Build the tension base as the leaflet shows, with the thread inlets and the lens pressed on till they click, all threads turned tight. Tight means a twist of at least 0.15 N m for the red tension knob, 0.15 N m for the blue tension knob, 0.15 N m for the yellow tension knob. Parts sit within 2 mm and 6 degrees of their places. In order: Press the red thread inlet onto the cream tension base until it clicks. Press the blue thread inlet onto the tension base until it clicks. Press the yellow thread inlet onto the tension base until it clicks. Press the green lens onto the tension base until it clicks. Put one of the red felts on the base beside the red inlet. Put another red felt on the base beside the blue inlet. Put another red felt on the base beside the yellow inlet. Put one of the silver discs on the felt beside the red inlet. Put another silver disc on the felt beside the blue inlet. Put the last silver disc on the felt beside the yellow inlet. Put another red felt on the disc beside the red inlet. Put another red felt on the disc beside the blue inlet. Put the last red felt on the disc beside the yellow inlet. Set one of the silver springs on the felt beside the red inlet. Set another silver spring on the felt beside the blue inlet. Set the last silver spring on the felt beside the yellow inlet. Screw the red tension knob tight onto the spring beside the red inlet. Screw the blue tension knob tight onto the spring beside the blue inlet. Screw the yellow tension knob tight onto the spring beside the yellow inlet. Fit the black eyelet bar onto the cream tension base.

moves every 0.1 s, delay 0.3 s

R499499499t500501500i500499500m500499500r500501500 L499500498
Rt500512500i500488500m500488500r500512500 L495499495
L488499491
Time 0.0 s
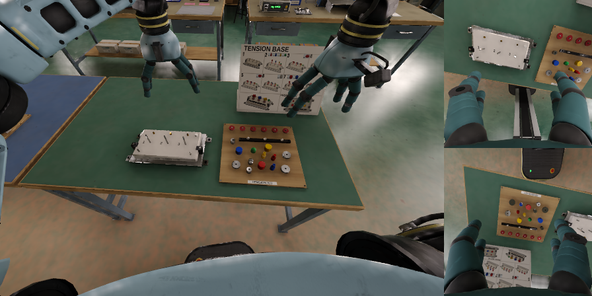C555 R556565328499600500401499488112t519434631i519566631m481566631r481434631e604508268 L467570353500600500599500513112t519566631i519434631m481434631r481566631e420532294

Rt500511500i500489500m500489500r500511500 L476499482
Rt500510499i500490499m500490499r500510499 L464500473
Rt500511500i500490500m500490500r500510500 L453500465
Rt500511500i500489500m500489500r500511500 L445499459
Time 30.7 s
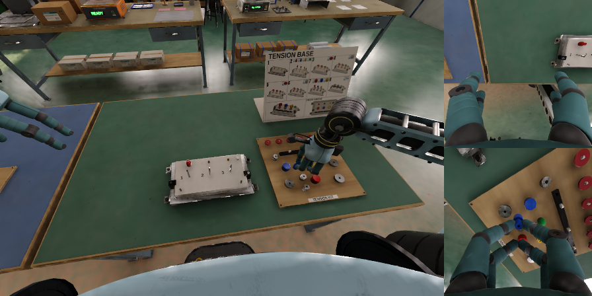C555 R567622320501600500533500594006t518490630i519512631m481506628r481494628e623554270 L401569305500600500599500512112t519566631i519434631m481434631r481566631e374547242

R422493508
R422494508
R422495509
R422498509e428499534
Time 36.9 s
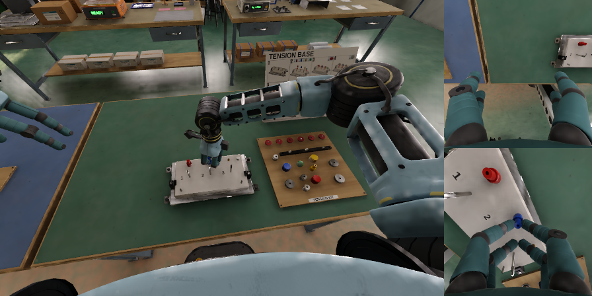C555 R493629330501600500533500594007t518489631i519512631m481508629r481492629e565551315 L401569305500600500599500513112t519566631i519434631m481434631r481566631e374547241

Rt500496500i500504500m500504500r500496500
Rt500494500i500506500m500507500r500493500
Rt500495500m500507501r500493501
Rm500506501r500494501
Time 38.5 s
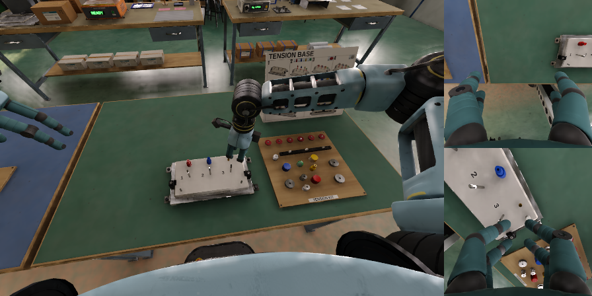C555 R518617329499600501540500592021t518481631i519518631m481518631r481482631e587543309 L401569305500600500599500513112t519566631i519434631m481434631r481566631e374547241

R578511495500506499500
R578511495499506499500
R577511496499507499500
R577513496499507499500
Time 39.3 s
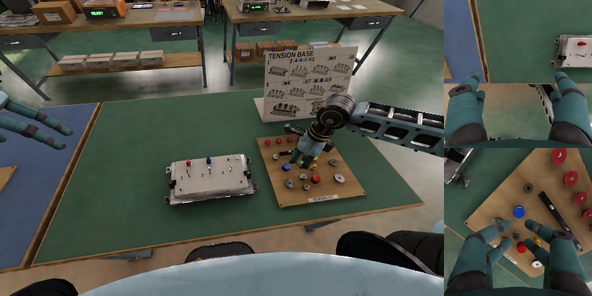C555 R571625327499600500554501584021t518481631i519518631m481518631r481482631e622553274 L401569305500600500599500513112t519566631i519434631m481434631r481566631e374547242

R532516497
R516511498
hold
hold
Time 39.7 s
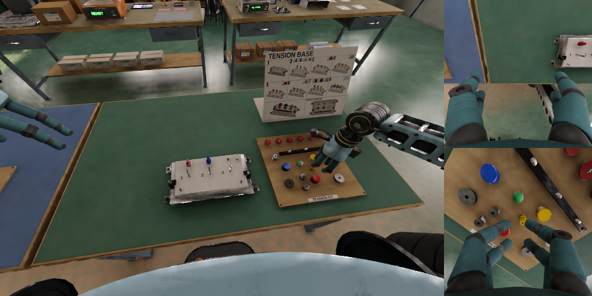C555 R592630326499600500559500581021t518481631i519518631m481518631r481482631e626557260 L401569305500600500599500513112t519566631i519434631m481434631r481566631e373547242

hold
hold
hold
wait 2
R499499499
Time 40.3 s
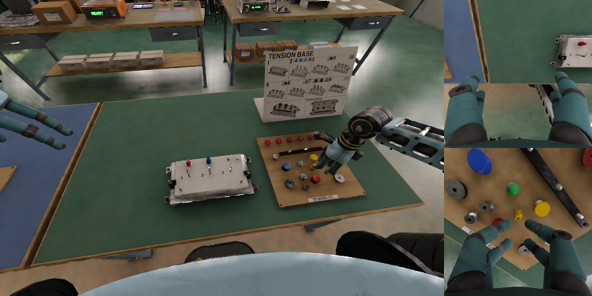C555 R594632326500600500559500581021t518481631i519518631m481518631r481482631e626557259 L401569305500600500599500513112t519566631i519434631m481434631r481566631e374547242

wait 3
R500507499
R500513499
R500517500
R500516500
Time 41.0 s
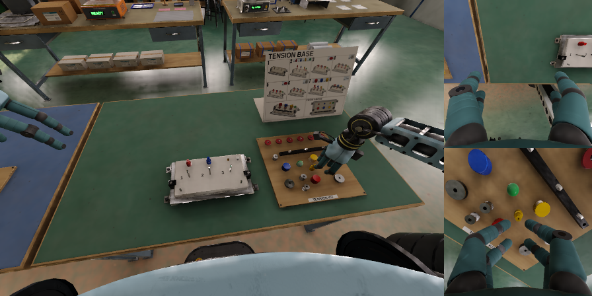C555 R594632326500600500559500581021t518481631i519518631m481518631r481482631e626557259 L401569305500600500599500513112t519566631i519434631m481434631r481566631e374547242

R499511499
hold
hold
hold
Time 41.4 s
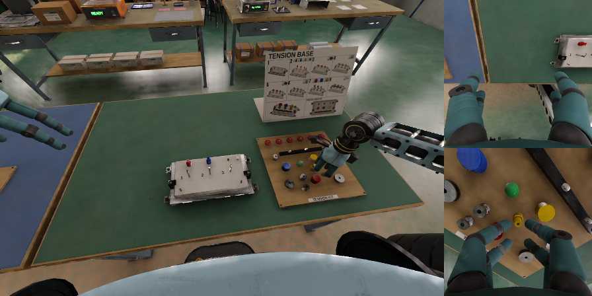C555 R594638326500600500559500581021t518481631i519518631m481518631r481482631e626557261 L401569305500600500599500513112t519566631i519434631m481434631r481566631e374547242

hold
Rt500505500i500496500m500495500r500505500
hold
Rt500505500i500496500
Rt500505500i500496500m500495500r500505500
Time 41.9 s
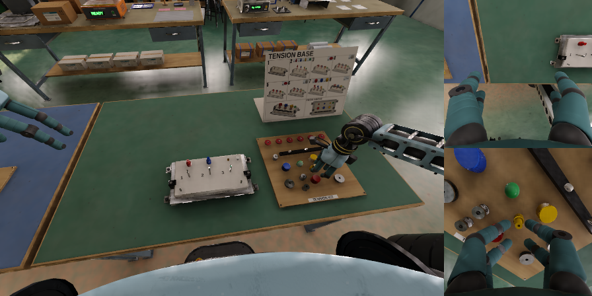C555 R594639326500600500559500581021t518481631i519518631m481518631r481482631e626557261 L401569305500600500599500513112t519566631i519434631m481434631r481566631e374547242

Ri500496500
Rt500501500i500498500m500499500r500501500
Rt500503498i500495498m500496498r500504498
Rt500506497i500490496m500491496r500509496
Rt500508497i500487495m500488495r500512495
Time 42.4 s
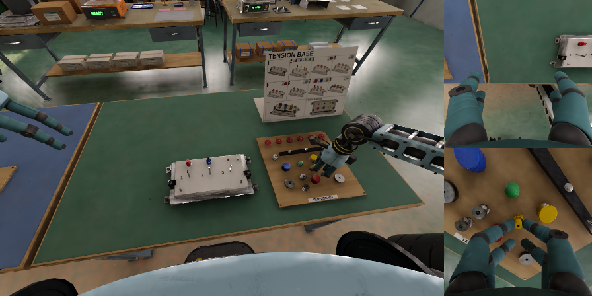C555 R594639326500600500559500581009t518488631i519513631m481512631r481488631e626557261 L401569305500600500599500513112t519566631i519434631m481434631r481566631e374547242

Ri500488495m500491496r500509496
R500494499
R500485499500501500500
R489474500500507501500
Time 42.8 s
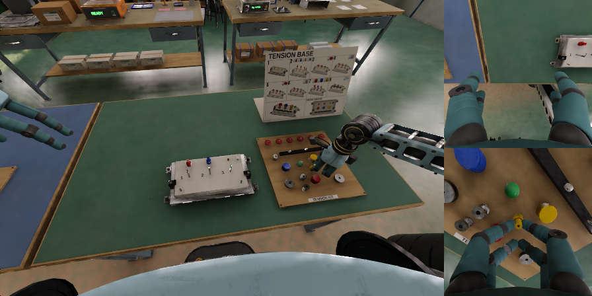C555 R594639326500600500559500581006t518489630i519512630m481506629r481494629e626557261 L401569305500600500599500513112t519566631i519434631m481434631r481566631e374547242

R470467501500518501500
R449467502500530500500
R433472503499539500500e489487541 Le501500501
R424478504499545500500e482482552
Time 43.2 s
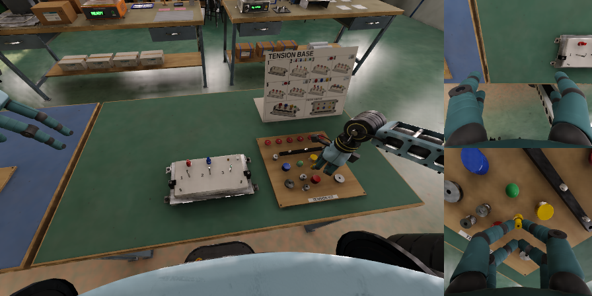C555 R593635326500600500561500579006t518490630i519512630m481506629r481494629e626557260 L401569305500600500599500513112t519566631i519434631m481434631r481566631e374547242

R422482504500548500500e474478558
R420484503500549500500e467480560
R420485503500549501500e458481560
R419486503500549501500
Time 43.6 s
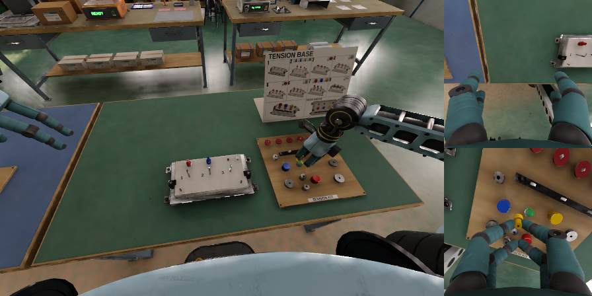C555 R572624327500600500588500547006t518490630i519512630m481506629r481494629e623553272 L401569305500600500599500513112t519566631i519434631m481434631r481566631e374547242

R418488503500549501500
R418489503500549501500
R417491503500550501500e434490542
R423500503500547502500e434495534
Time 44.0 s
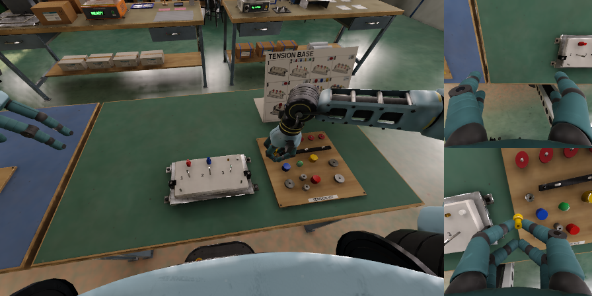C555 R544619329501600500599499489006t518490630i519512630m481506629r481494629e609546293 L401569305500600500599500512112t519566631i519434631m481434631r481566631e374547242

R433513502501540502500
R452523501501529501500
R474527501501516501500
R491523501
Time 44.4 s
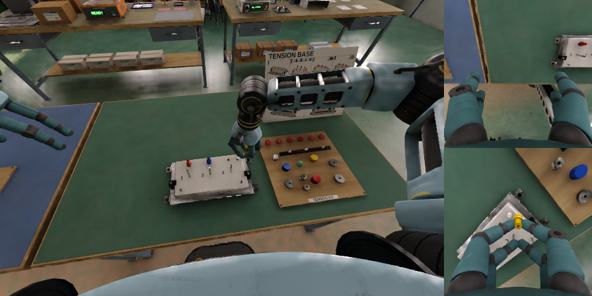C555 R516616330501600500576499435006t518490630i519512630m481506629r481494629e587543309 L401569305500600500599500513112t519566631i519434631m481434631r481566631e374547241

hold
R501505499
hold
hold
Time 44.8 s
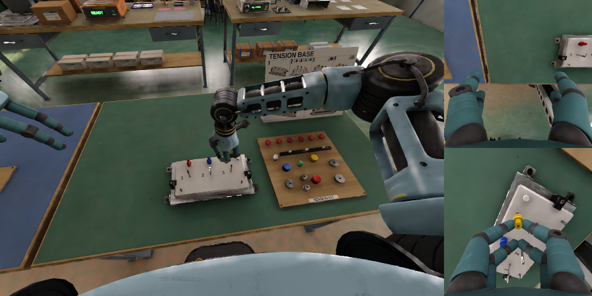C555 R504624331501600500557499418006t518490630i519512630m481506629r481494629e575546314 L401569305500600500599500513112t519566631i519434631m481434631r481566631e374547241

hold
hold
hold
hold
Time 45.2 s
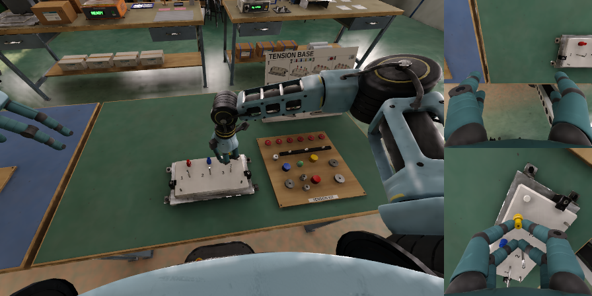C555 R503626331500600500557500418006t518490630i519512630m481506629r481494629e574547314 L401569305500600500599500513112t519566631i519434631m481434631r481566631e374547241

hold
R502500500
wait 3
R501499499
hold
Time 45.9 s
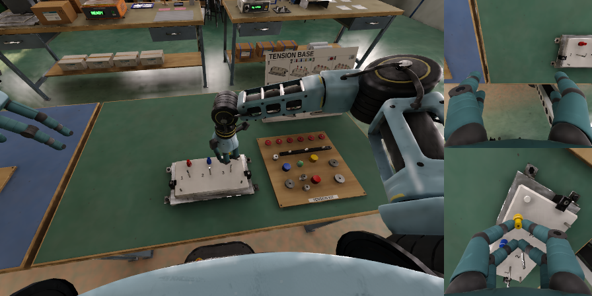C555 R503626331500600500557500418006t518490630i519512630m481506629r481494629e575547314 L401569305500600500599500513112t519566631i519434631m481434631r481566631e374547241

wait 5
R501502499
R501504498
R500506498
R500507499
R501508499
R501508499
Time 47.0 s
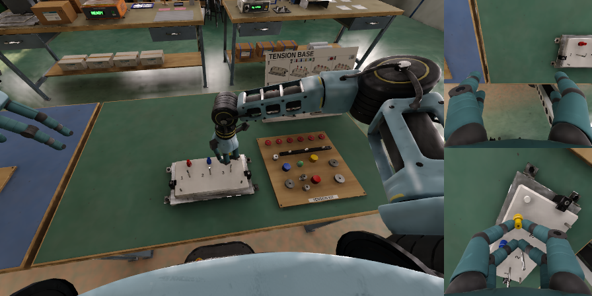C555 R503627331500600500557500418006t518490630i519512630m481506629r481494629e574547314 L401569305500600500599500513112t519566631i519434631m481434631r481566631e374547241

R501508499
R501508499
R502509499
R502511499
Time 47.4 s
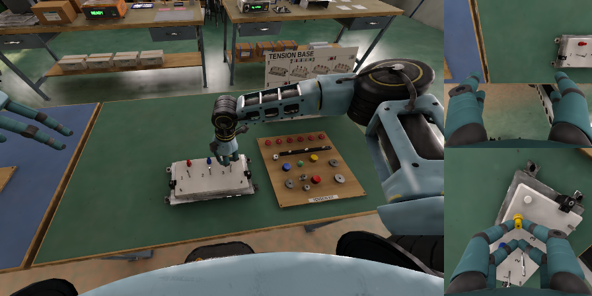C555 R503630331500600500557500418006t518490630i519512630m481506629r481494629e574549314 L401569305500600500599500513112t519566631i519434631m481434631r481566631e374547241

R502513500
R502514500
R502514499
R502513499
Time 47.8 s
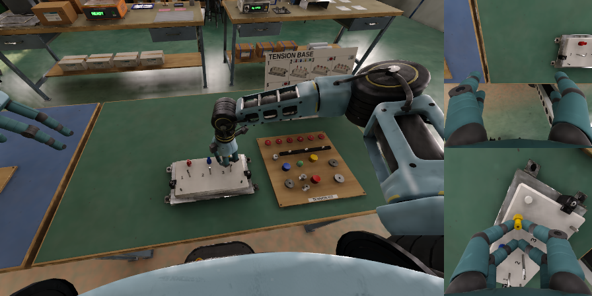C555 R503631332500600501557501418005t518490630i519511629m481506629r481494629e573549315 L401569305500600500599500513112t519566631i519434631m481434631r481566631e374547242

R502510499
R502505499
R502502499
R502499499
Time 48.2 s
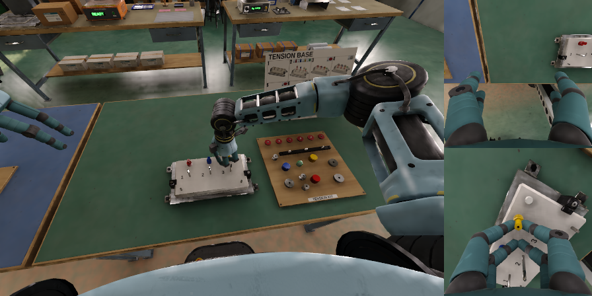C555 R503631332501600502557501418005t518490629i519511629m481506629r481494629e573550316 L401569305500600500599500513112t519566631i519434631m481434631r481566631e374547243

R502499499
hold
hold
hold
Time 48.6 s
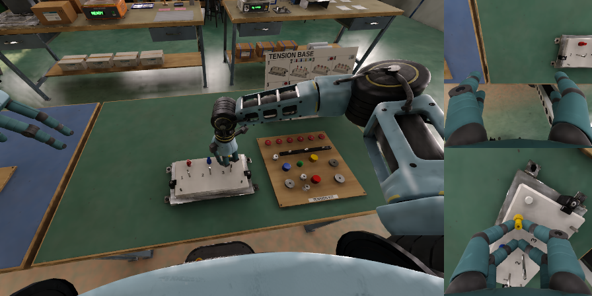C555 R503630331501600501557501418005t518490630i519512630m481506629r481494629e573549314 L401569305500600500599500513112t519566631i519434631m481434631r481566631e374547242

hold
R501499499t500506498i500491497m500495498r500505498
R501497499t500505499i500492498m500497499r500503499
R501496499t500504499i500493498m500498499r500502499
R501496499i500494498
R501496499m500499500r500501500
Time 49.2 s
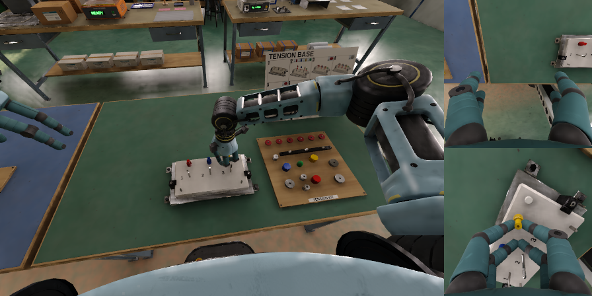C555 R503630331500600501557500418006t518490630i519512630m481506629r481494629e574549314 L401569305500600500599500513112t519566631i519434631m481434631r481566631e374547242

Rt500503499i500495498
Rm500499500r500501500
Rm500499500r500501500
hold
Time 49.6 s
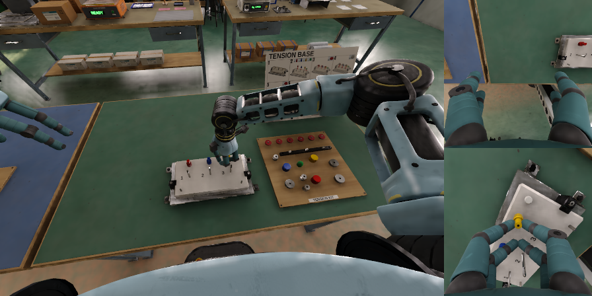C555 R503629331500600500557500418007t518489631i519512631m481507629r481493629e574549314 L401569305500600500599500513112t519566631i519434631m481434631r481566631e374547241

hold
R501497499t500502499i500498499m500500499r500500499
R501495499t500499500i500499500m500500499r500500499
Rt500498500i500502500m500502500r500498500
Rt500496500i500504500m500504501r500496501
Rt500493500i500507500m500508501r500492501
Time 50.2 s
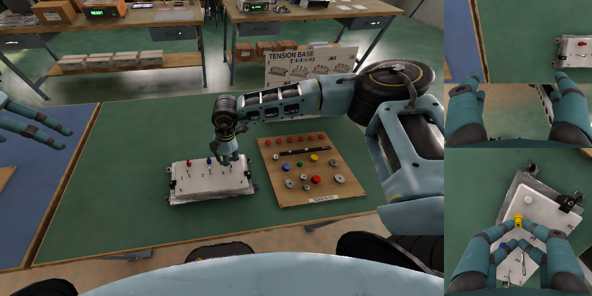C555 R503629331500600500557500418007t518489631i519512631m481507630r481493630e574549314 L401569305500600500599500513112t519566631i519434631m481434631r481566631e374547241

Ri500505500m500508501r500492501
Rt500497500m500507501r500493501
R501498499t500496500i500504500m500508501r500492501
R501489499t500496500i500504500m500507501r500493501
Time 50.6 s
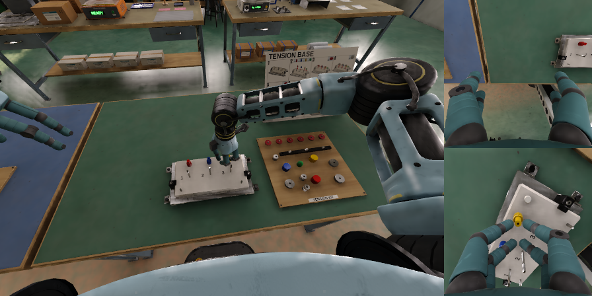C555 R503628331500600500557500418015t518485631i519516631m481511630r481489630e574548314 L401569305500600500599500513112t519566631i519434631m481434631r481566631e374547241

R503478499
R512466499500497500500
R525460498500492500500i500501500m500502500r500498500
R547472498500485500500e544485482
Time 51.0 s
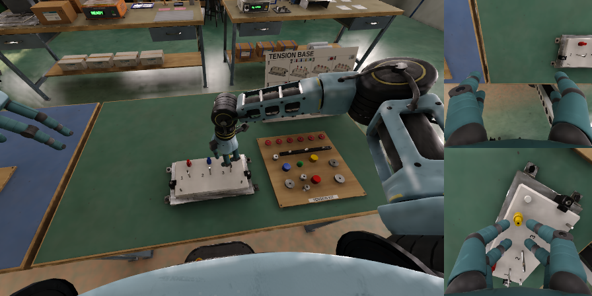C555 R503627331500600500557500418026t518479631i519521631m481520631r481480631e574548314 L401569305500600500599500513112t519566631i519434631m481434631r481566631e374547241

R566491497499478500500
R578508497499474500500
R581517496499473500500
R581520496500473499500
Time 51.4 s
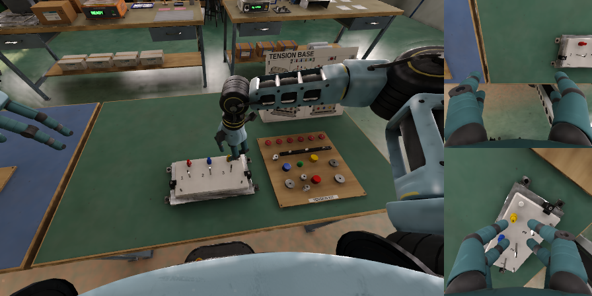C555 R511615331500600501564501423029t518477631i519523631m481523631r481477631e584542310 L401569305500600500599500513112t519566631i519434631m481434631r481566631e374547241

R581522495500473499500
R580522495500473499500
R580523496500473499500
R576525496500474499500
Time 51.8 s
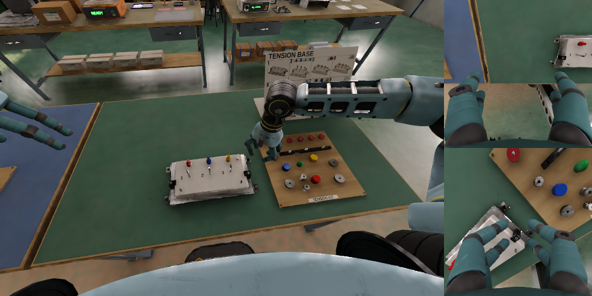C555 R538619330499600500585501447029t518477631i519523631m481523631r481477631e605546297 L401569305500600500599500513112t519566631i519434631m481434631r481566631e374547241

R568526497500477499500
R551525497500483498500
R533521498500489498500
R517513498
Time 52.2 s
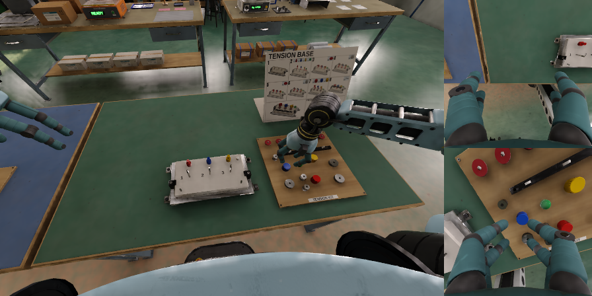C555 R565627330499600500597502477029t518477631i519523631m481523631r481477631e620552278 L401569305500600500599500513112t519566631i519434631m481434631r481566631e374547242

R507506499
hold
hold
hold
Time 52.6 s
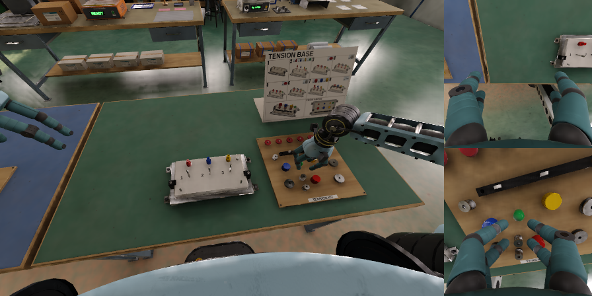C555 R579634329500600500600500493029t518477631i519523631m481523631r481477631e623555271 L401569305500600500599500513112t519566631i519434631m481434631r481566631e374547242

hold
hold
R499499499
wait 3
R500500499
